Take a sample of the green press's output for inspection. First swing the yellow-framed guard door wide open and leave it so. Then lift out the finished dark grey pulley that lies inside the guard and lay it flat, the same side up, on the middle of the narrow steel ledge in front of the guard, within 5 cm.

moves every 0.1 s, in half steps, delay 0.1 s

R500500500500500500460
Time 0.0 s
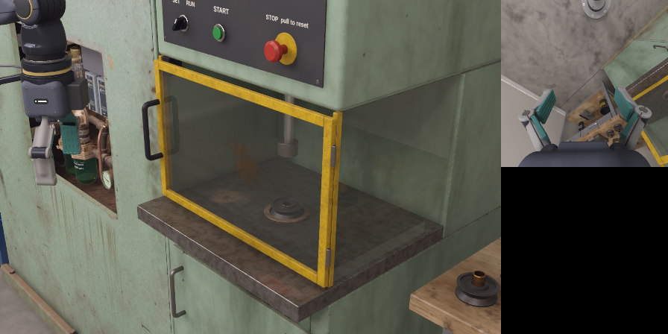C524 R432593462500600500507500600096e369554498

R504504517500498500460
R513508542501496498460
R520514570502494496500
R526518592502490494500
R529520601502490494460
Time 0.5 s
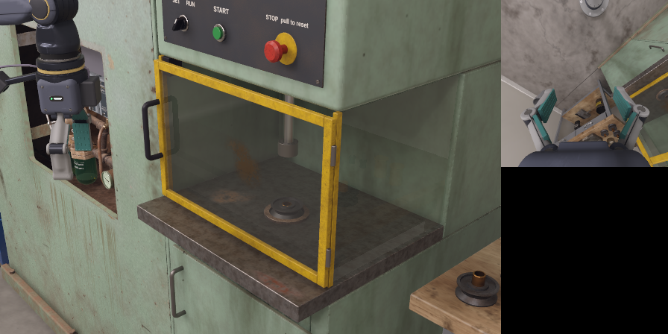C524 R435595471501600500504500600093e367553500

R529520606502490494461
R526520607502488494500
R524522608502488494500
R520522606502488494500
R517522607502486494500
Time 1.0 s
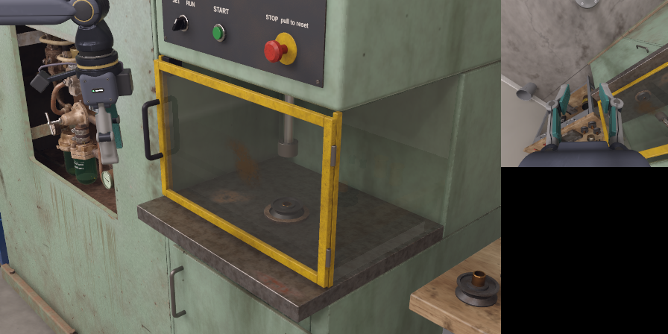C524 R443601503506600502492498600048e365552505

R515522608505486493500
R510524609505486493500
R507524607503486493500
R504524608503486493500
R500524608503486493500
